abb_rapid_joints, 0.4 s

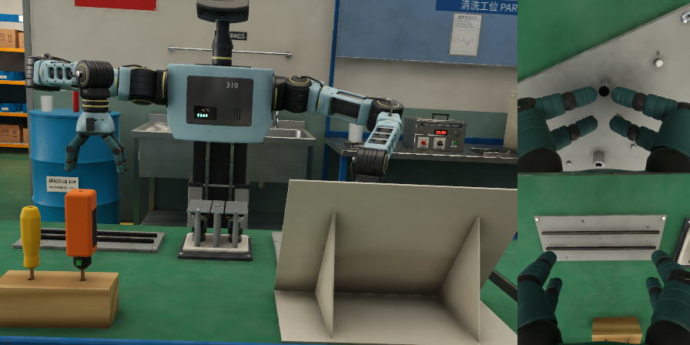R joints 106 74 -101 122 96 -91 -42, 397 -283 181, 0 0 -100, 0 100 0, 109, tips 18 -62 131, 19 63 131, -19 63 131, -19 -62 131. L joints 67 69 -85 94 -100 74 3, 462 377 13, 0 0 -100, 92 -40 0, 12, tips 18 15 109, 19 -14 109, -19 -14 109, -19 14 109. Torso joints 741. Base. Camera 1563 62 415, -98 4 -19, 4 100 5
T_ROB_R: MoveAbsJ [106.2,73.7,-101.4,122.4,96.1,-91.1,-41.7], vmax, fine, tool0;
T_ROB_R: g_MoveTo 108.7;
T_ROB_R: Set_thumb [18.5,-62.1,131.2];
T_ROB_R: Set_index [18.6,62.8,131.1];
T_ROB_R: Set_middle [-18.6,62.5,131.1];
T_ROB_R: Set_ring [-18.6,-62.3,131.1];
T_ROB_L: MoveAbsJ [66.5,68.6,-84.6,94.2,-100.0,74.2,3.0], vmax, fine, tool0;
T_ROB_L: g_MoveTo 12.5;
T_ROB_L: Set_thumb [18.3,14.6,109.1];
T_ROB_L: Set_index [18.6,-14.1,109.0];
T_ROB_L: Set_middle [-18.6,-14.3,108.9];
T_ROB_L: Set_ring [-18.6,14.2,108.6];
Set_torso [741.1];
Set_base [0.0,0.0,0.0];

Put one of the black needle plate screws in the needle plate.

T_ROB_R: Set_thumb [18.5,-61.9,131.2];
T_ROB_R: Set_index [18.6,62.7,131.1];
T_ROB_R: Set_middle [-18.6,62.4,131.1];
T_ROB_R: Set_ring [-18.6,-62.3,131.0];
T_ROB_L: g_MoveTo 0.0;
T_ROB_L: Set_thumb [18.3,6.3,109.2];
T_ROB_L: Set_index [18.6,-6.3,109.0];
T_ROB_L: Set_middle [-18.6,-6.5,108.9];
T_ROB_L: Set_ring [-18.6,6.4,108.7];
Set_base [-0.1,-0.1,0.0];
